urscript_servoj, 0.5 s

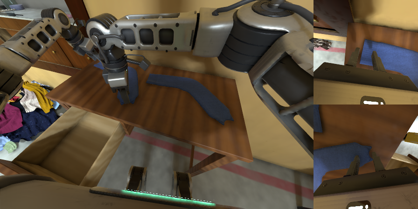R joints 100 -15 -95 70 -78 86 -24, 380 155 807, 0 0 -100, -95 -30 0, 37. L joints 76 46 -56 56 74 -78 -13, 635 394 811, 42 -13 -90, -30 -95 0, 37. Torso joints 228. Base. Camera 116 9 1096, 63 7 -77, 11 -99 0
servoj([1.7488, -0.2536, -1.6588, 1.2192, -1.3620, 1.5086, -0.4175]) # right
rq_move(169) # right
servoj([1.3231, 0.7962, -0.9724, 0.9688, 1.2840, -1.3658, -0.2300]) # left
rq_move(169) # left
set_torso([0.228])
set_base([0.000, 0.000, 0.0000])

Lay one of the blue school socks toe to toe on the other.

servoj([1.7330, -0.2472, -1.6840, 1.2527, -1.3939, 1.4658, -0.3609]) # right
servoj([1.3076, 0.7849, -0.9616, 0.9212, 1.3082, -1.3532, -0.2918]) # left
set_base([0.000, 0.000, -0.0003])
